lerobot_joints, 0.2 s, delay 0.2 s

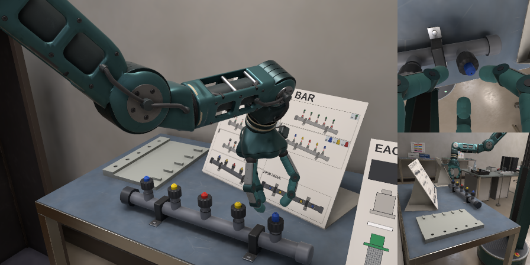R joints -3 33 57 25 -85 101, 560 36 129, -4 -25 -97, -15 -96 25, 42, tips 0 -30 153, 26 15 153, -25 14 152. Torso joints 834. Base. Camera 120 -509 556, 44 82 -37, 87 -49 -6
{"j1.pos": -3.1, "j2.pos": 33.3, "j3.pos": 57.3, "j4.pos": 25.0, "j5.pos": -85.3, "j6.pos": 101.3, "grip.pos": 29, "thumb_x.pos": 0.0, "thumb_y.pos": -29.5, "thumb_z.pos": 152.8, "index_x.pos": 25.9, "index_y.pos": 14.9, "index_z.pos": 152.8, "middle_x.pos": -25.0, "middle_y.pos": 14.5, "middle_z.pos": 152.1, "t1.pos": 833.9, "forward.pos": 0.0, "left.pos": 0.0, "turn_left.pos": 0.0}

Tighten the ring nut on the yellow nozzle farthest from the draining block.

{"j1.pos": -4.7, "j2.pos": 36.0, "j3.pos": 53.4, "j4.pos": 20.5, "j5.pos": -106.7, "j6.pos": 53.3, "grip.pos": 29, "thumb_x.pos": 0.0, "thumb_y.pos": -29.7, "thumb_z.pos": 152.5, "index_x.pos": 25.4, "index_y.pos": 15.1, "index_z.pos": 152.7, "middle_x.pos": -25.3, "middle_y.pos": 14.5, "middle_z.pos": 152.1, "t1.pos": 833.9, "forward.pos": 0.0, "left.pos": 0.0, "turn_left.pos": 0.0}
